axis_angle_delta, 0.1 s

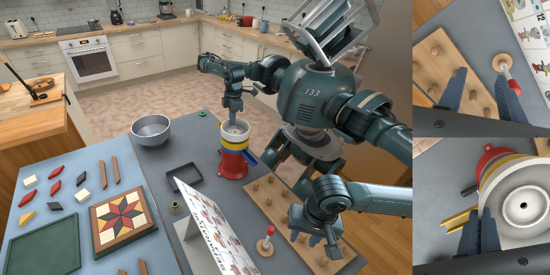R 312 -144 254, 0 0 -100, 26 97 0, 3. L 420 360 203, 1 -1 -100, 71 -71 1, 38. Base. Camera 751 469 779, -35 -69 -64, -88 47 -4

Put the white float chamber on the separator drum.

right position: -0.1 0.1 -1.0; rotation: 0.70 -0.71 -0.03 0.5; gripper: 0.0
left position: 0.0 0.0 0.0
base: 0.0 0.0 0.0
